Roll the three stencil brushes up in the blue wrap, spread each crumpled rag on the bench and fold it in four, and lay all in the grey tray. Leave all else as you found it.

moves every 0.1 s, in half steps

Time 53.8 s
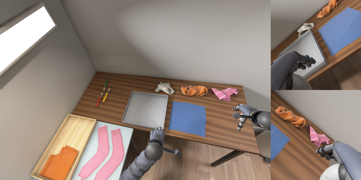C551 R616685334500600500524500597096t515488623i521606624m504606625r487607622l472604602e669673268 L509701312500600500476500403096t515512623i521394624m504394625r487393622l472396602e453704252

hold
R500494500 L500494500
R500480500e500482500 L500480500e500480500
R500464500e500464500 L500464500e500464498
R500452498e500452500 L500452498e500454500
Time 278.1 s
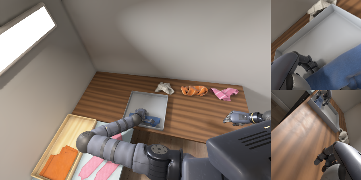C551 R623720342498598519405492532024t515520624i515574625m506544574r490541566l479539560e693653267 L483735367501600503479503402045t515484625i524424625m506424625r490457556l478458551e423647298

L500506500496500500500i499512498
L500508500
L500500500500500500500
L500500500500500500500
hold
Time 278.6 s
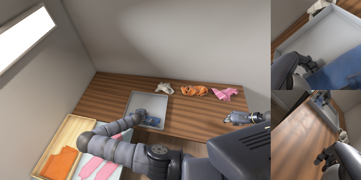C551 R623720342498598519405492532024t515520624i515574625m506544574r490541566l479539560e693653267 L483735367501600502479502402045t515484625i524424625m506424625r490457556l478458551e423647298

L500500500
hold
hold
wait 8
Lt501481497i499510499m500508498r500501501l501501501
L502500502t501490499i500504500m500503499r500502503l500500503
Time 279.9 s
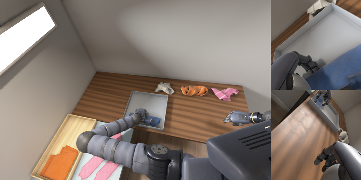C551 R623720342498598519405492532024t515520624i515574625m506544574r490541566l479539560e693653267 L483735367501600501479502402045t515484625i524423626m506424625r490457557l479458552e423647298

L502500504t500500499i500498500m500497500r500501505l501502506
Lt500503500i500496500m500496500r500502508l500501504
L500500502m500496500
L500498502t500505500i500496500m500496500r500501504l500500502
L500498502i500497500m500497500
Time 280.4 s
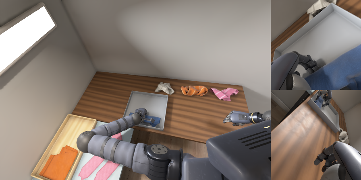C551 R623720342498598519405492532024t515520624i515574625m506544574r490541566l479539560e693653267 L483735368501600501479502402055t515488624i524418626m506418625r490460566l478460557e423648299

L500498502i500497500
L502500502m500499500l500501501
Lm500499500
hold
Ll501500501
hold
L498498500
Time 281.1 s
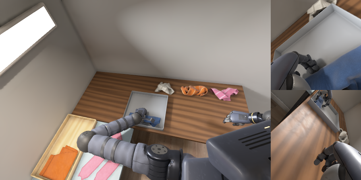C551 R623720342498598519405492532024t515520624i515574625m506544574r490541566l479539560e693653267 L483735369501600501479502402059t515490624i524416626m506416625r490460566l479461559e423648299

L498494500
L500490500
L502484500
L502478502
L500472502
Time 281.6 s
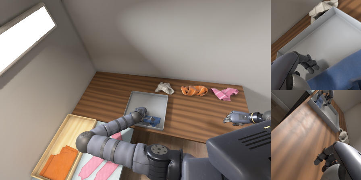C551 R623720342498598519405492532024t515520624i515574625m506544574r490541566l479539560e693653267 L483731369501600501479502402059t515490624i524416626m506416625r490460566l479461559e423647298

L500470504
L502468504498502500500
L506466506498504500500
L516462511498508502500
L525460515500510502500
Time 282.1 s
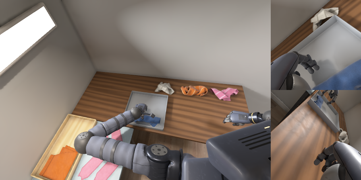C551 R623720342498598519405492532024t515520624i515574625m506544574r490541566l479539560e693653267 L486722371500600500475500403059t515490624i524416626m506416625r490460566l479461559e422645297

L537458519500510500500
L541458520498510500500
L537464519498508500500
L529474515500506500500
L516486509
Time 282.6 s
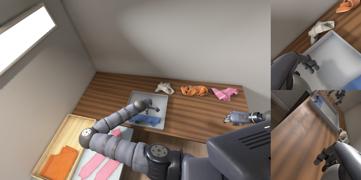C551 R623720342498598519405492532024t515520624i515574625m506544574r490541566l479539560e693653267 L495713375500600500468500405059t515490624i524416626m506416625r490460566l479461559e424648303

L504494502
hold
hold
B499500500
B490500500
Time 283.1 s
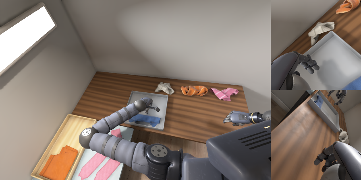C551 R623720342498598519405492532024t515520624i515574625m506544574r490541566l479539560e693653267 L495713375500600500468500405059t515490624i524416626m506416625r490460566l479461559e424648303

B475500500
L498496494500500500500 B461500500
B457500500
B462500500
B475500499
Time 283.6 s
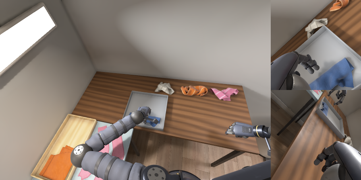C551 R619719322498598519405492532024t515520624i515574625m506544574r490541566l479539560e689653249 L490712355500600500468500405059t515490624i524416626m506416625r490460566l479461559e421648286

hold
hold
L502504506
hold
hold
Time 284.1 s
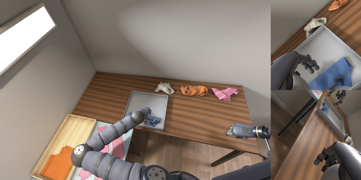C551 R619720322498598519406492532024t515520624i515574625m506544574r490541566l479539560e689653247 L491712356500600499468499405059t515490624i524416626m506416625r490460566l479461559e420648284

hold
hold
hold
hold
hold
